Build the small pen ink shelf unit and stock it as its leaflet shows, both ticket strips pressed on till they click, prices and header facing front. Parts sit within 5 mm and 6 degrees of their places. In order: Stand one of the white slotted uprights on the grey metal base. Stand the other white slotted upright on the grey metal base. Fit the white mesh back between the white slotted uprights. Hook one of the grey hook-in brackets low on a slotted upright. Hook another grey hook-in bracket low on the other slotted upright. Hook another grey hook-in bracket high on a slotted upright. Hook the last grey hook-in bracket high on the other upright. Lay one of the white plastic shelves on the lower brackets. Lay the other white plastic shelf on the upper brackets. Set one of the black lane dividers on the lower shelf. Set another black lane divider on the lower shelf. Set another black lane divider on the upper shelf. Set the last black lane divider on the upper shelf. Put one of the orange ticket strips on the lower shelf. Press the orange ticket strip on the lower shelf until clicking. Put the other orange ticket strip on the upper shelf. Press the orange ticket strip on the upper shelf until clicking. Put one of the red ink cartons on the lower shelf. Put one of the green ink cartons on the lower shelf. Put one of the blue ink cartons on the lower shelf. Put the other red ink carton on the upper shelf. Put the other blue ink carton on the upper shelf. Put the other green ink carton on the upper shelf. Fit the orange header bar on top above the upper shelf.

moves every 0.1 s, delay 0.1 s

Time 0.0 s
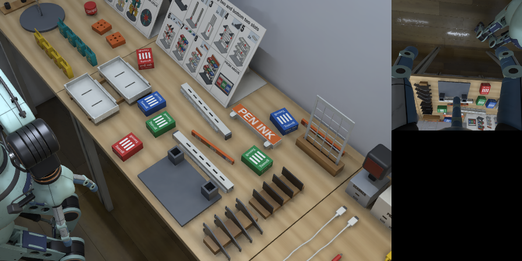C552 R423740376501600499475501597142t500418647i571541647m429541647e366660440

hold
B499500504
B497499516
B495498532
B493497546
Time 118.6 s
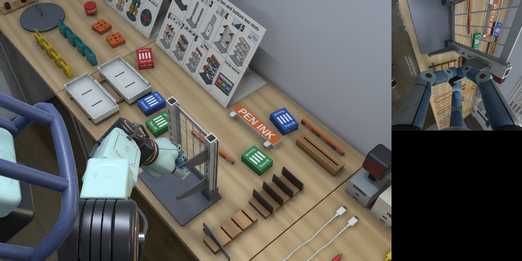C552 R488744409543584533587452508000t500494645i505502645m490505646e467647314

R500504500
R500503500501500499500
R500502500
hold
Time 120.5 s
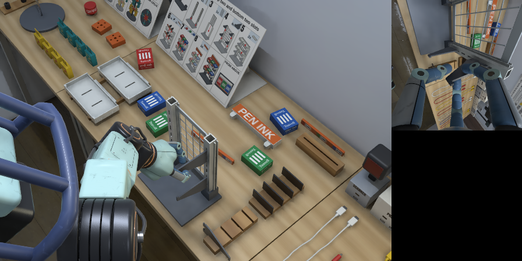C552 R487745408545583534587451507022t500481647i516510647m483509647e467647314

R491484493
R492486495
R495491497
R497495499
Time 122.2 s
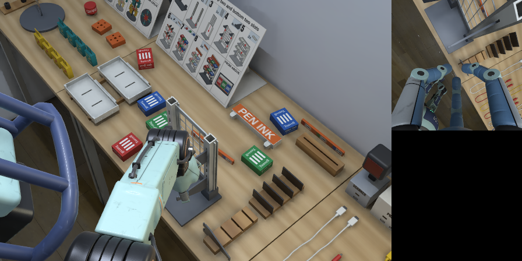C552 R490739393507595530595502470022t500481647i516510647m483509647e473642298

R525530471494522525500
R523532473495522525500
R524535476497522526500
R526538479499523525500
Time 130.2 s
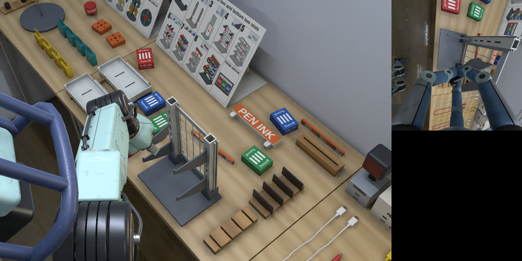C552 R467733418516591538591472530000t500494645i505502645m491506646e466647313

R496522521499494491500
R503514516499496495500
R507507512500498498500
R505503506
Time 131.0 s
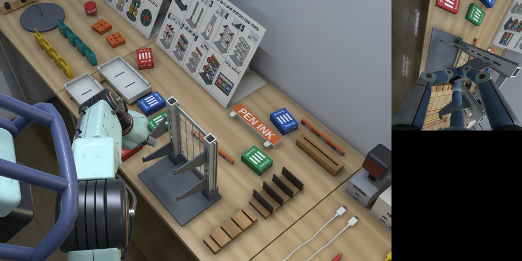C552 R465743429525589538582460540000t500494645i505502645m491506646e462654326

R500500503503501499500
R500500506505502499500
R501500507505502499500
R502500508504501499500
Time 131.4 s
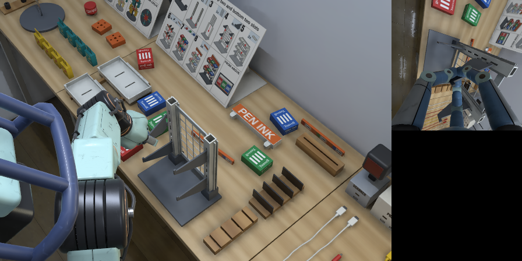C552 R465743431527587541582457537000t500494645i505502645m491506646e462654326

R503500506
R503500503
R503499500
R502499498
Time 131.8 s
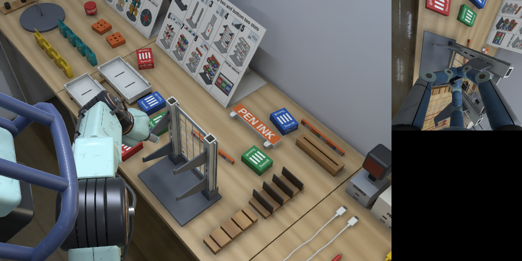C552 R466743433528586544582455535000t500494645i505502645m491506646e462655327

R501500499500501500500
R499500502500503500500
R496500505500508500500
R493500507501512500500
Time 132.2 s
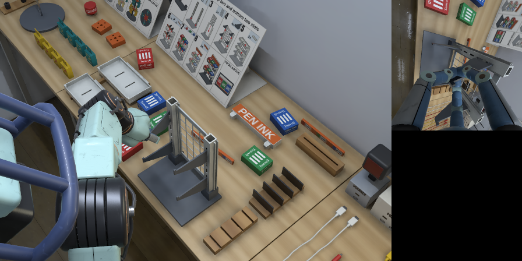C552 R466743433529586542584456532000t500494645i505502645m491506646e462655327

R491500510501514500500
R491500511500515500500
R492500511500515500500
R494500510500514499500
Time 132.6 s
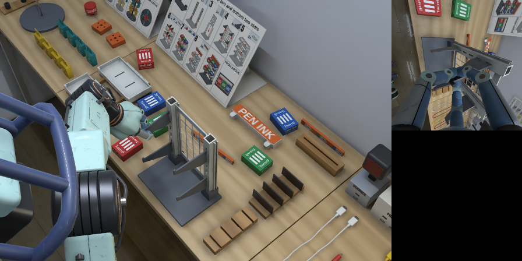C552 R463743436536586537588456516000t500494645i505502645m491506646e458660334

R497500506500508499500
hold
R500500500
hold
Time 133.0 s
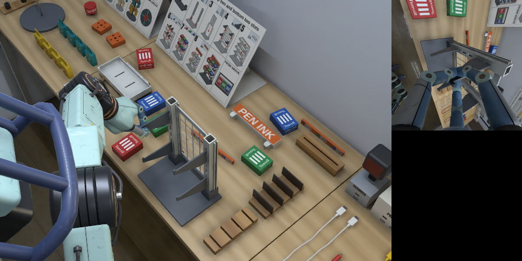C552 R462743439541586531589456504000t500494645i505502645m491506646e455665338

hold
hold
R500500500499500502500
hold
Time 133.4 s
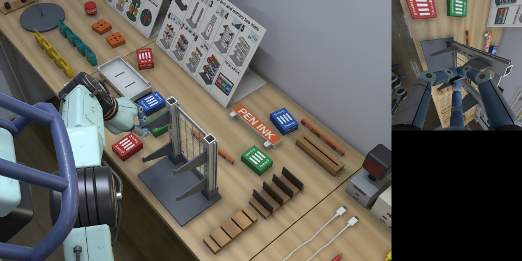C552 R462743439541586531590456504000t500494645i505502645m491506646e455665338

R502501501499500501500
R502501502
R502502501
R501503500
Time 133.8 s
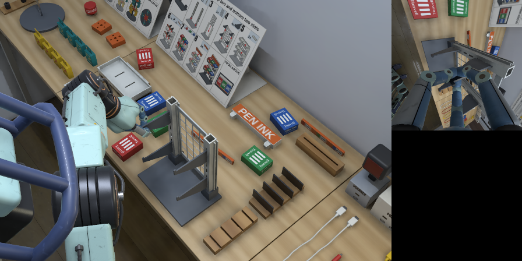C552 R462744440539587530590458505000t500494645i505502645m491506646e455666339

R500504500501500499500
R499504500
R499503500501500499500
R500503500
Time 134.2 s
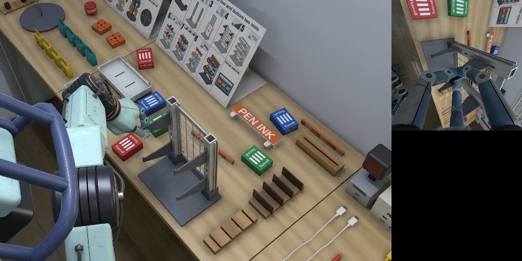C552 R462745440540586531590457504000t500494645i505502645m491506646e455666339

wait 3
Rt500522484i471484474m529483475
Rt500508496i489494493m511493494
Rt500499500i501500500m499500500
Rt500497500i503502500m498501500
Rt500496500i504503500m496502500
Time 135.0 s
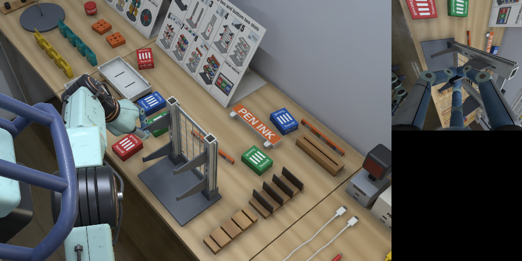C552 R462746439540586531590456504000t500493645i506502646m490506646e455666339

Rt500492500i508505500m493504499
Rt500492501i508506501m493504500
Ri506504501m497502500
R499499500t500497501m500500501
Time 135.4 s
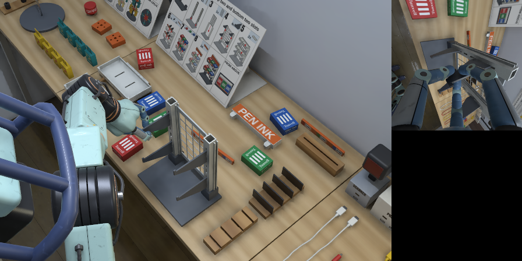C552 R462746440540586531590456504013t500487645i511506646m485509646e455666339

R497495498
R495490496t500499500
R494485494t500499500
R493483494
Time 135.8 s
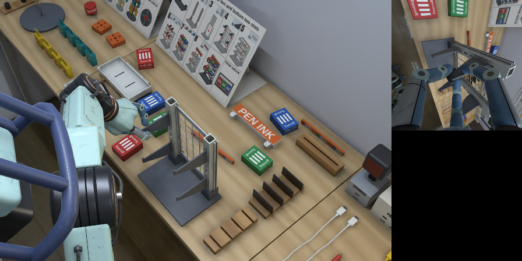C552 R461744439540586531590456504020t500482646i515509647m484510647e455665338

R493486495
R495491497
R497495499
R499498500
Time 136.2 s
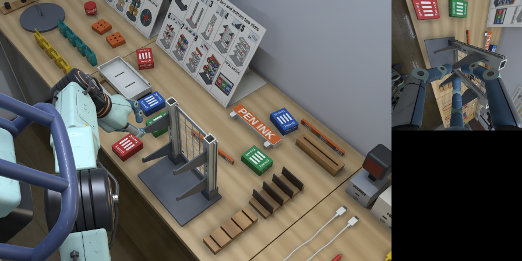C552 R458738436540586531590456504021t500482646i515509647m484509647e454662335

hold
hold
R501494500
R501488500
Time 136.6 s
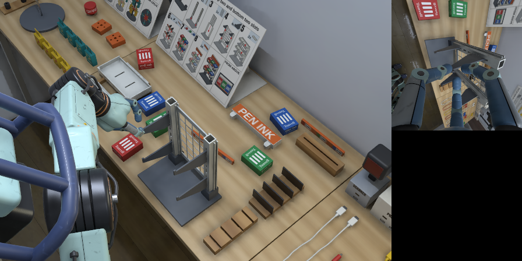C552 R458737436540586531590456504021t500482646i515509647m484509647e454662335

R500483500
R499481500
R500484500
R500489500
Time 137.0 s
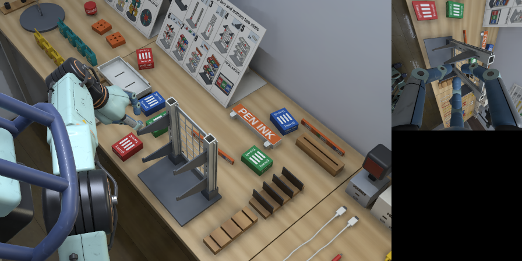C552 R458730436540586531590456504021t500482646i515509647m484509647e454661334

R500494500
R500498500
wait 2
B500501500
B501504500
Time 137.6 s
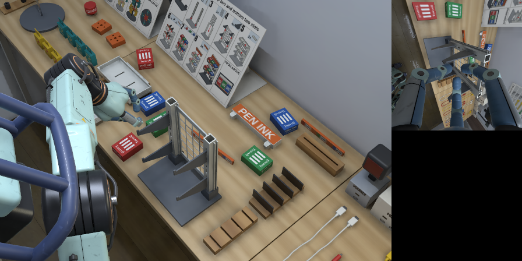C552 R458727436540586531590456504021t500482646i515509647m484509647e454661333

B501508500
B502512500
B503516500
B503520500
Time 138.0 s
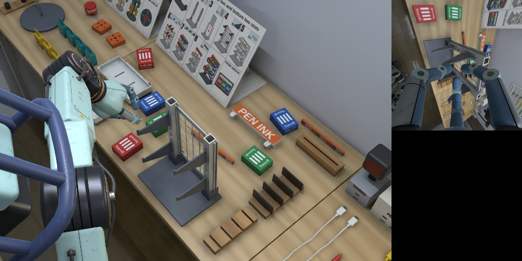C552 R457727439540586531590456504021t500482646i515509647m484509647e452660336

B504523500
B504526500
B505529500
B505531500
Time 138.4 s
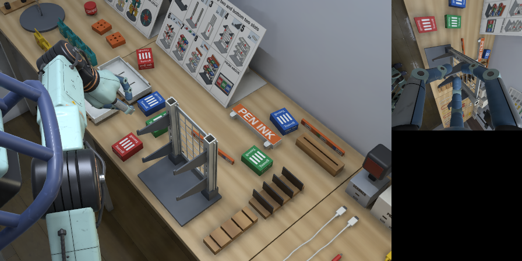C552 R452727448540586531590456504021t500482646i515509647m484509647e447660345

B506533500
B506536500
B506536500
B506537500
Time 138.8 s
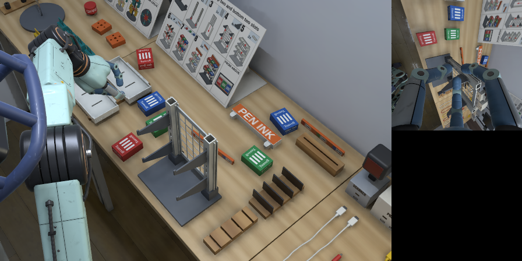C552 R444727461540586531590456504021t500482646i515509647m484509647e440660358

B506538500
B506538500
B506537500
B506535500
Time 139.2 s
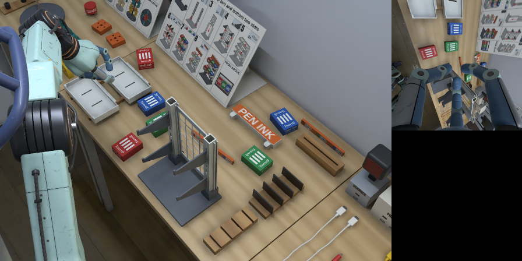C552 R435727475540586531590456504021t500482646i515509647m484509647e431660372

B506534500
B506532500
B505530500
B505528500
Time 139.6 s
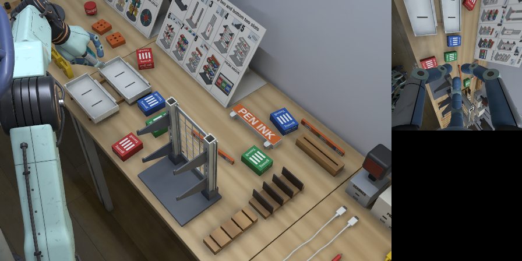C552 R428727489540586531590456504021t500482646i515509647m484509647e424660386

B504524500
B503521500
B503517500
B502514500
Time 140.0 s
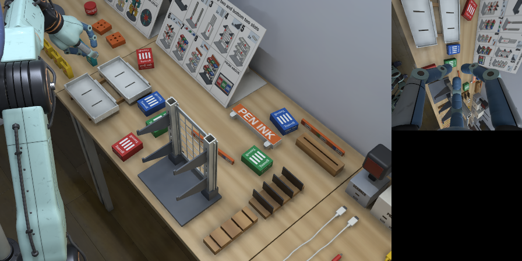C552 R422728499540586531590456504021t500482646i515509647m484509647e418661396

B502510500
B501506500
hold
hold
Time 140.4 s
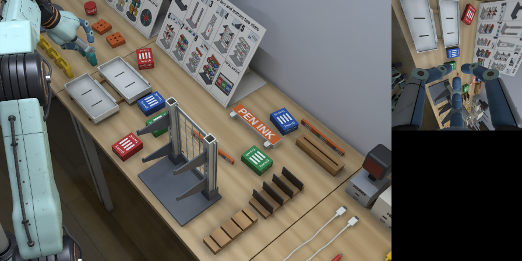C552 R420728503540586531590456504021t500482646i515509647m484509647e416661400

R498505501498496500500
R496511504494491501500
R493519507491485501500
R489525509489480501500
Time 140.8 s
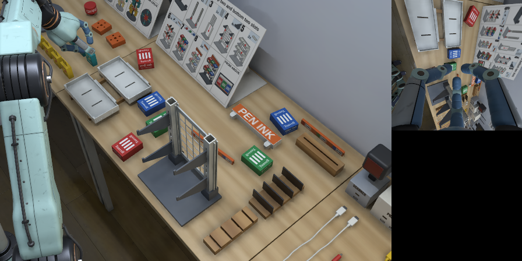C552 R419730503538587530589457512021t500482646i515509647m484509647e416662401

R486531509486475502500
R485536508485471502500
R484539506486470502500
R483540504486470502500
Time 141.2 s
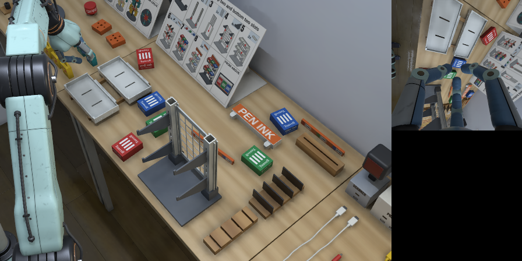C552 R414741506528593525581463546021t500482646i515509647m484509647e415669408

R484540503486469502500
R485539503487469503500
R486534503489469504500
R488530503490468505500
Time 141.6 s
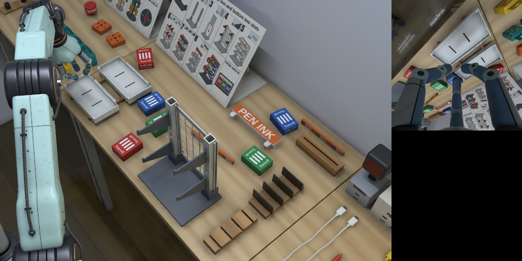C552 R405761508516598513546481587021t500482646i515509647m484509647e413681417

R490525502492469505500
R491524501493470506500
R493524500494476506500
R496524500496484504500
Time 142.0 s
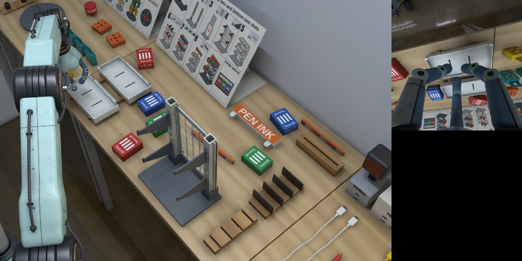C552 R400773509504600505501495600021t500482646i515509647m484509647e413691423

R498520500499491502500
R499515500500497501500
R500508499
hold
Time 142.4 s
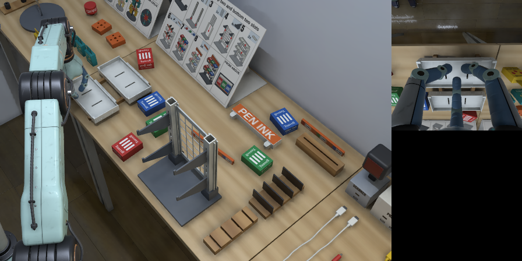C552 R399782509500600501485499599021t500482646i515509647m484509647e413697425

R500500500500500500500
hold
R499501500
R499507499
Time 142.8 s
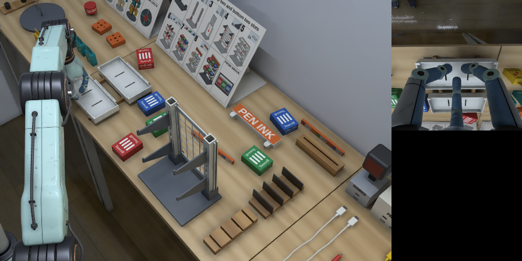C552 R399783508500600501485499599021t500482646i515509647m484509647e413697425

R498514499500499500500
R498520499
R498524499
R499520500
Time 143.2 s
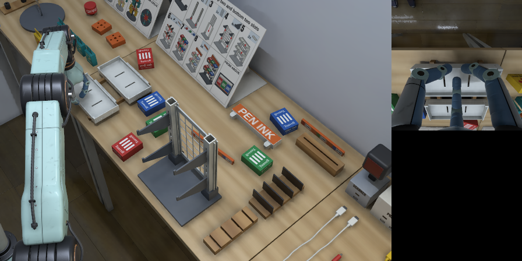C552 R398790508500600501484499599021t500482646i515509647m484509647e413699426

R500514500
R500508500
hold
hold
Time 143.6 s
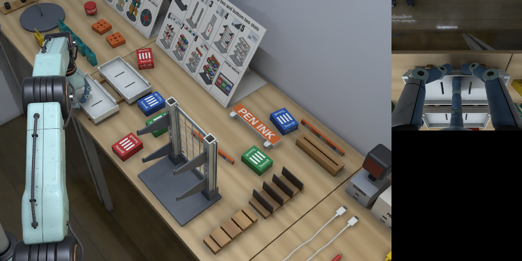C552 R398795508500600502484498599020t500482646i515509647m484509646e413703427

Rt500505500i496498500m504498500
hold
Rt500505500i496498500
Rt500505500i495497500m503498501
Rt500505500m503498501
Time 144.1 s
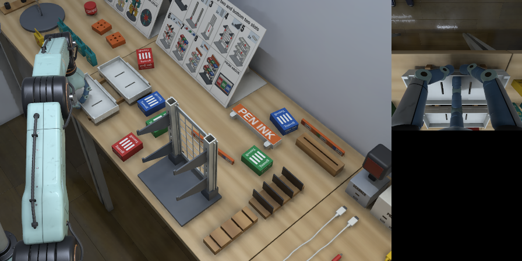C552 R398795508500600502484498599012t500486646i512507647m488507646e413702427

Rt500505500i495497500m503498501
Rt500505500i495497500m504498500
Rt500499500i495497500m500501500
Rt500507496i491496494m509495495
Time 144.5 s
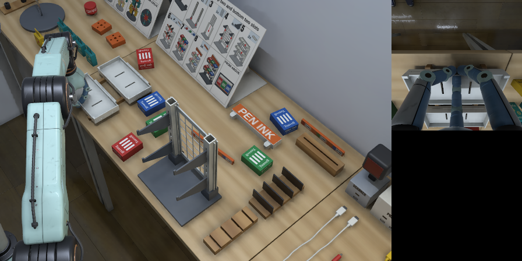C552 R398794508500600502484498599004t500491647i508504647m490506647e413702427

Rt500519487i477488481m524486482
Rt500529478i467482465m535479467
Rt500530477i465480462m536479464
hold
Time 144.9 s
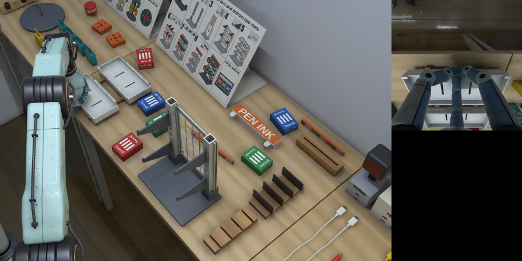C552 R398795508500600502484498599000t500493645i505502645m492505645e413703427

Rm535480466
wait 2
R500494500
R500486500
R500479500m535479466
R500478500
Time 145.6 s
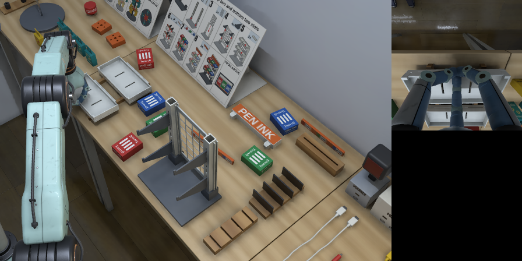C552 R398793508500600501484499599000t500494645i505502645m492505645e413701427

R500481500
R500485501
R500492500
hold
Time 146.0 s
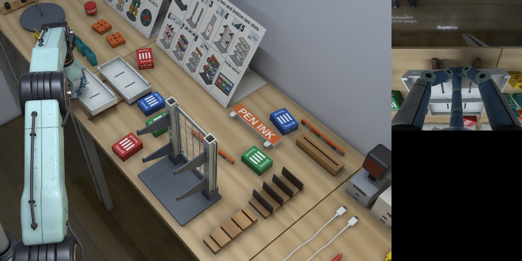C552 R398784508500600501484499599000t500494645i505502645m492505645e413697425

hold
R502495494500499498500
R504489485499498496500
R507482474497497493500
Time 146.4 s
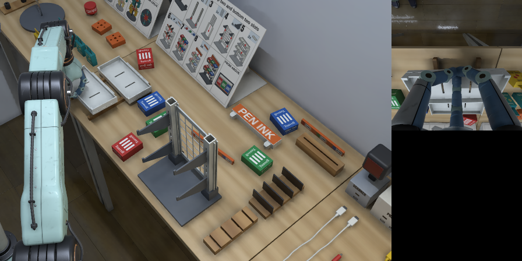C552 R398783507501600501484499599000t500494645i505502645m492505645e413696424

R509478464496497492500
R513475454495497491500
R515475447494498491500
R516478443494499491500
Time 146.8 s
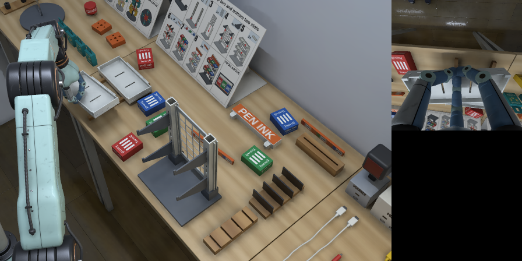C552 R402776495510599497480505598000t500494645i505502645m492505645e414679416

R517481441494500492500
R518484441494502494500
R519487440494503495500
R521490440494505497500
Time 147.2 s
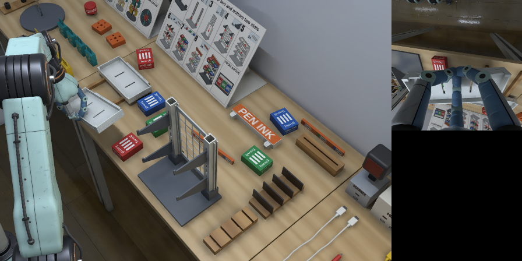C552 R409767470521597490480514597000t500494645i505502645m492505645e417662401

R522491441495508499500
R527489443497510501500
R532487446500511504500
R541487453504510507500
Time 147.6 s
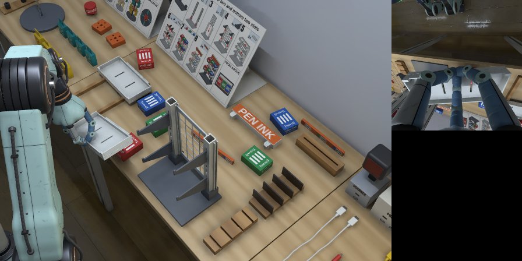C552 R421762441522596481491521597000t500494645i506502645m492505645e423650385

R548489459508507509500
R551497462511501510500
R551506464512495508500
R548512472510493504500
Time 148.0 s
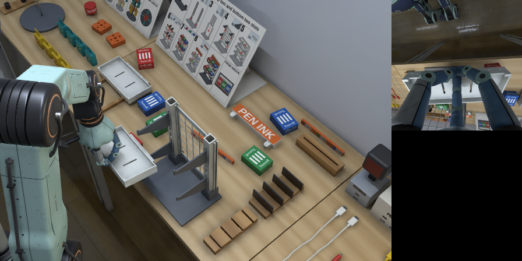C552 R441759422507599491497509600000t500494645i505502645m492505645e433641361

R545516481508493501500
R539515494505494499500
R533512504503496498500
R524508508
